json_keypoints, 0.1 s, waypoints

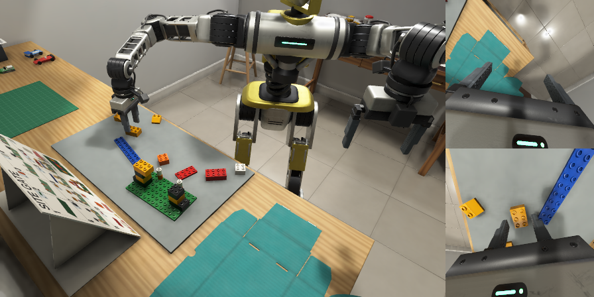R 224 -519 53, 0 0 -100, 98 -19 0, 47. L 499 157 286, 0 0 -100, 0 100 0, 110. Base. Camera 991 -116 661, -75 -7 -66, -13 99 3
{"right": {"points": [223.8, -518.8, 172.6, 190.5, -512.3, 52.7, 256.8, -525.0, 52.6]}, "left": {"points": [499.2, 157.3, 405.7, 499.1, 222.2, 285.7, 499.3, 92.2, 285.7]}, "base": [0.0, 0.0, 0.000]}

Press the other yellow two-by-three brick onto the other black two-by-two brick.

{"right": {"points": [223.7, -518.7, 159.3, 190.5, -512.4, 39.3, 256.8, -525.1, 39.2]}, "left": {"points": [499.3, 157.0, 406.0, 499.3, 222.0, 286.0, 499.4, 92.0, 286.0]}}
